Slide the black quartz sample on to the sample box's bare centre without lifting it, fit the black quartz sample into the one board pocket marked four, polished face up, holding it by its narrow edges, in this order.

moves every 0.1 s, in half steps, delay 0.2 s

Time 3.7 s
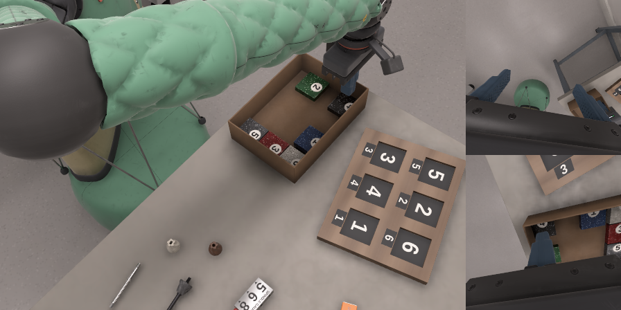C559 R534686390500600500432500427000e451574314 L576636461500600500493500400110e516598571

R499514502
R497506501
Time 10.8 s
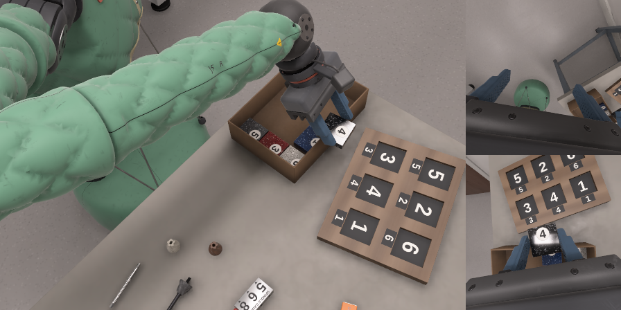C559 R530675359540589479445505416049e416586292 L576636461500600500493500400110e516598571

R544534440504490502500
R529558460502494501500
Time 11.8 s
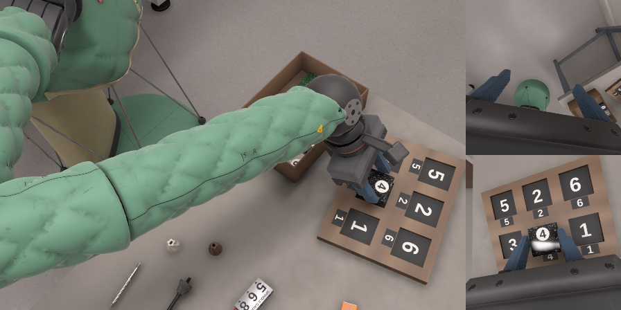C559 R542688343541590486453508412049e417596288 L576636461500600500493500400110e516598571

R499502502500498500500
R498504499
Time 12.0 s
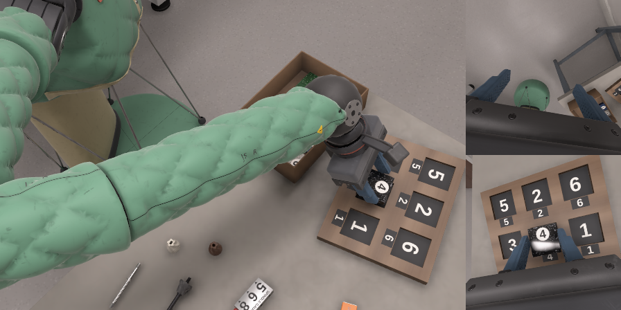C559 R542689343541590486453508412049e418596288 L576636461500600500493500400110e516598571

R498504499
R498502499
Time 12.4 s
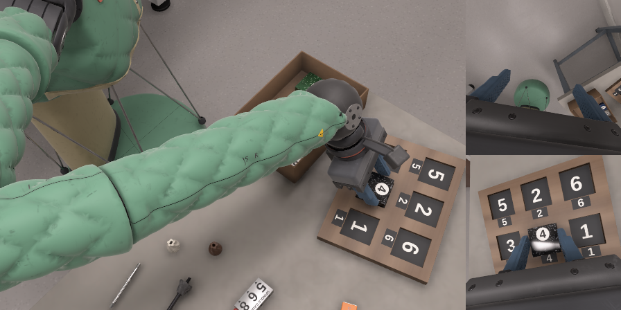C559 R542690343541590487454508412049e418597288 L576636461500600500493500400110e516598571

R497502503484500496500
R496502505485500494500
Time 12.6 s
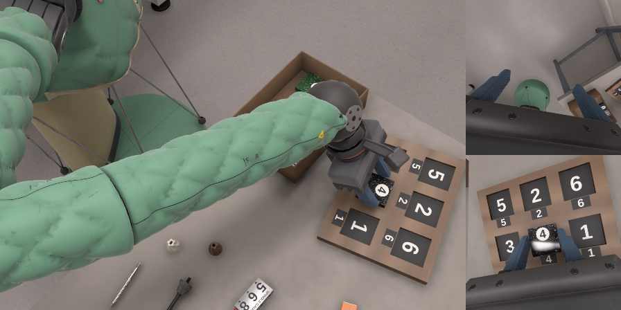C559 R543691342541590486454507412049e419596288 L576636461500600500493500400110e516598571

R497500503489500495500
R497502503
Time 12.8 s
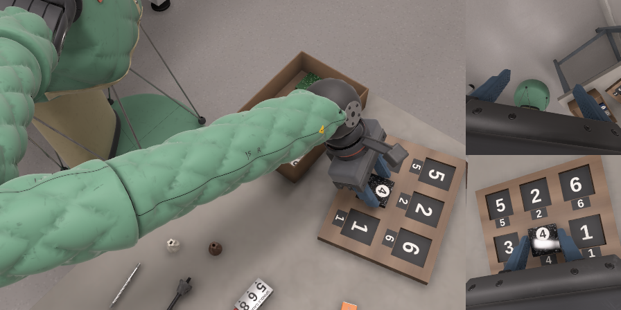C559 R542691342542589481454503411049e420595289 L576636461500600500493500400110e516598571

R497502501
R497496501500500500500
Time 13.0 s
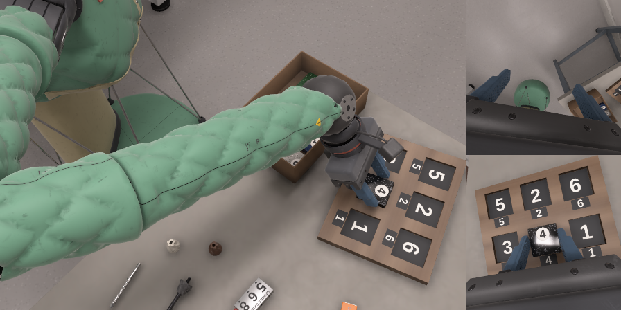C559 R542692343544587477454500411049e421593290 L576636461500600500493500400110e516598571

hold
hold
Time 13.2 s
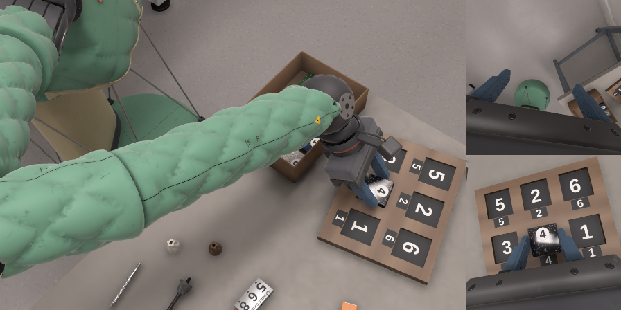C559 R542692343544587477454500411049e421593290 L576636461500600500493500400110e516598571

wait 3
R499496502500500500510
hold
hold
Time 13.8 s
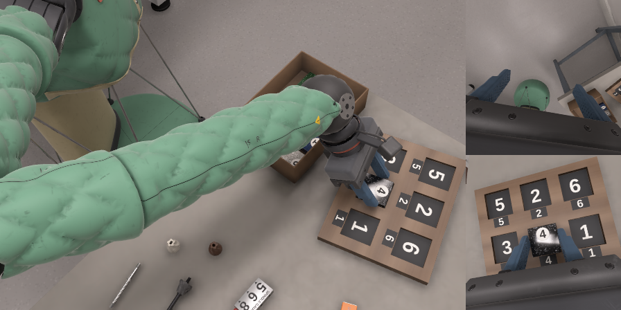C559 R542692343544587477454500411049e421593290 L576636461500600500493500400110e516598571

hold
R497496501500500500521
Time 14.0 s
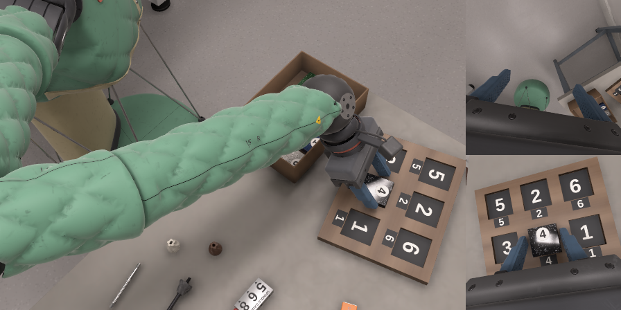C559 R542692343544587477454500411059e422593290 L576636461500600500493500400110e516598571

R495480502
R495456502
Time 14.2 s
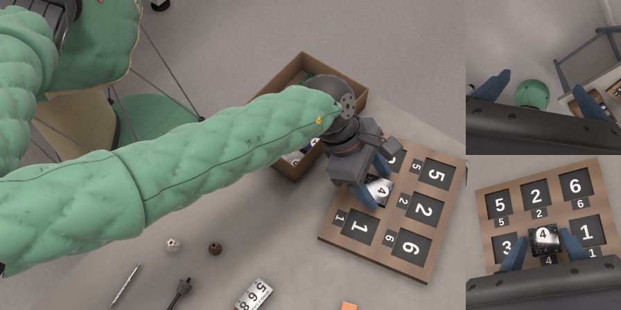C559 R542692343544587477454500411079e422593290 L576636461500600500493500400110e516598571

R491430507
R483410510
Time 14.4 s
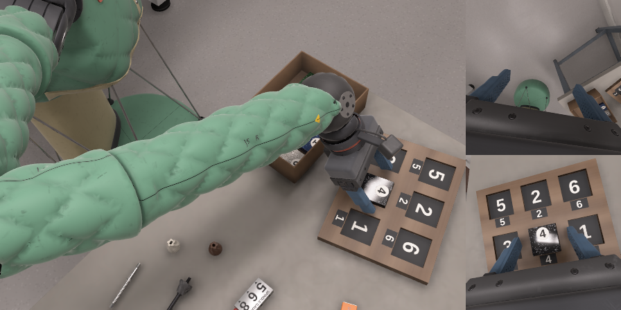C559 R542688343544587477454500411080e420592290 L576636461500600500493500400110e516598571

R480408511
R480424511
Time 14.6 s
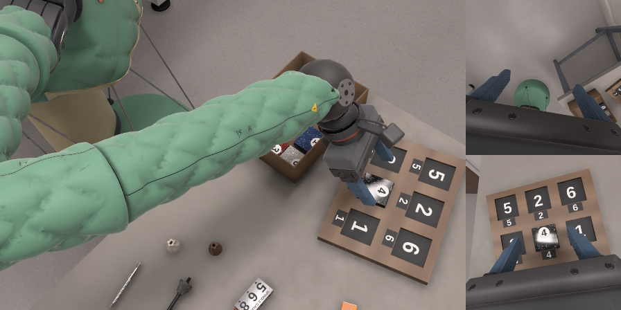C559 R541681343544587477454500411080e418591290 L576636461500600500493500400110e516598571

R486454507
R494478504
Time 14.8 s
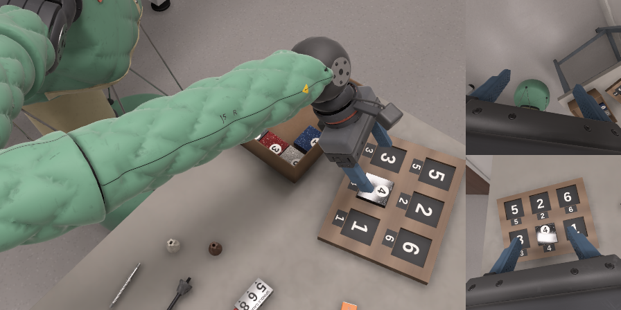C559 R538670345544587477454500411080e412588290 L576636461500600500493500400110e516598571

hold
hold
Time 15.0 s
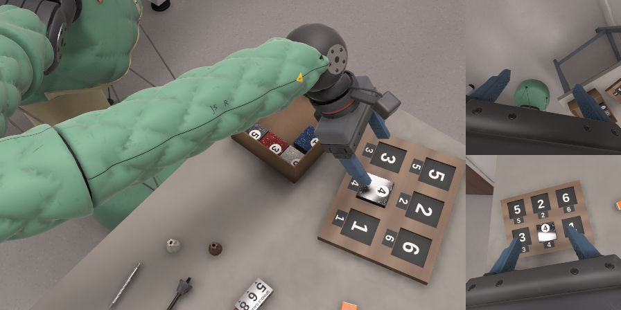C559 R538668345544587477454500411080e411588290 L576636461500600500493500400110e516598571

hold
hold
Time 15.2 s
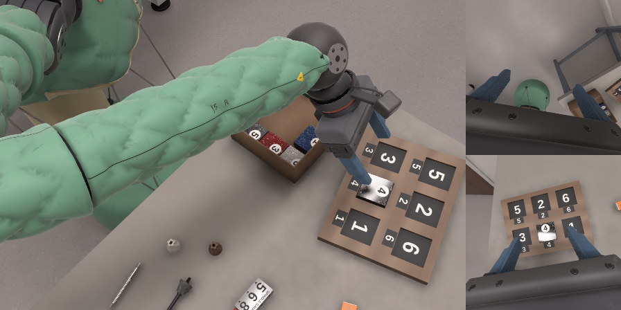C559 R538668345544587477454500411080e411587290 L576636461500600500493500400110e516599571

hold
R497494503
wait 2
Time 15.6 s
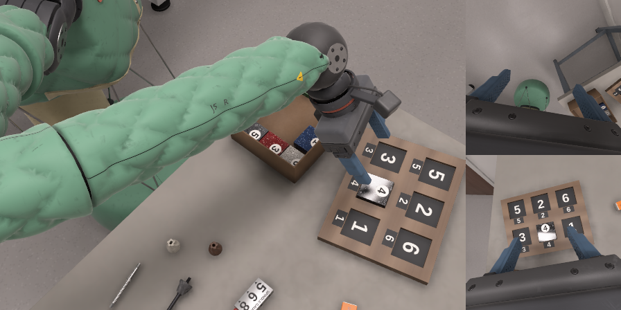C559 R538668345544587477454500411080e411587290 L576636461500600500493500400110e516598571

hold
hold
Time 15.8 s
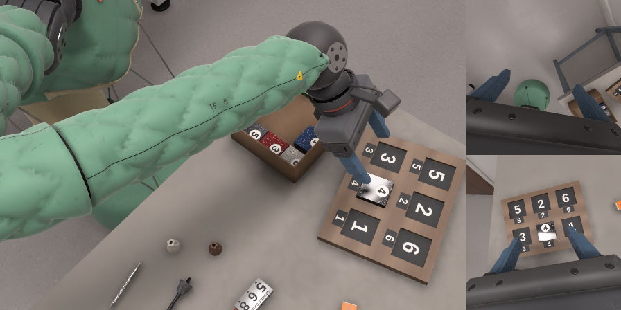C559 R538668345544587477454500411080e411587290 L576636461500600500493500400110e516599571

hold
hold
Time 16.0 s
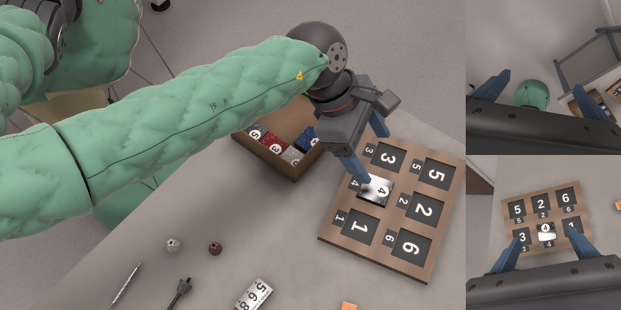C559 R538668345544587477454500411080e411587290 L576636461500600500493500400110e516599571

hold
hold
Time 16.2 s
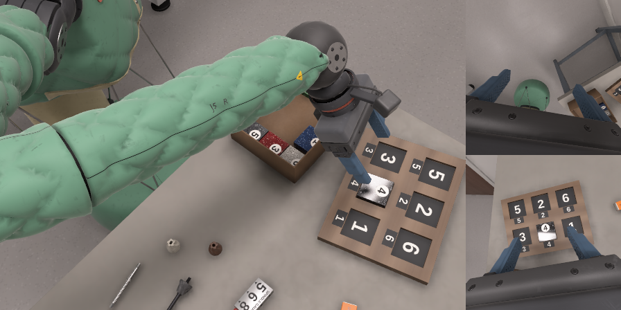C559 R538668345544587477454500411080e411587290 L576636461500600500493500400110e516599571

hold
hold
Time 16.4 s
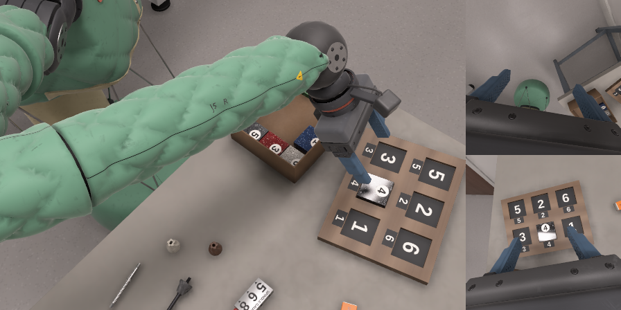C559 R538668345544587477454500411080e411587290 L576636461500600500493500400110e516599571

done
